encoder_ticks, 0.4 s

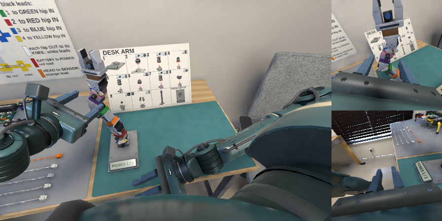R joints 44 66 -97 136 -3 -7 42, 261 -47 108, 24 89 -39, 97 -25 2, 26. L joints 104 36 -119 127 -3 -45 83, 481 -9 277, 72 -63 -29, -69 -61 -39, 65. Torso joints 369. Base. Head -30 45. Camera 100 -40 558, 61 -35 -71, -50 -87 0
2545,2802,940,3592,2015,1974,2529,26,3231,2459,693,3494,2015,1539,2988,65,369,0,0,2048,1707,2560

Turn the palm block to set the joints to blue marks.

2541,2801,942,3589,2013,1975,2529,26,3301,2525,782,3525,2177,1659,3103,80,371,0,0,2048,1709,2560
